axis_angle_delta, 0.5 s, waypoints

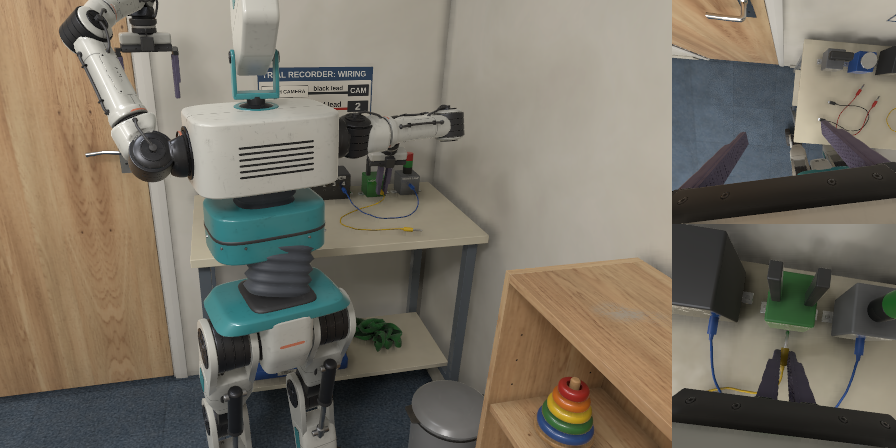R 434 -565 48, 26 -6 -96, -23 -97 0, 13. L 484 175 421, 0 0 -100, 0 -100 0, 128. Base. Camera -1088 358 701, 82 -40 -41, -43 -90 2

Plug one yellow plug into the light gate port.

right position: 2.9 -0.6 0.0; rotation: -0.81 0.02 -0.59 0.3; gripper: 0.0
base: 0.0 0.0 0.0
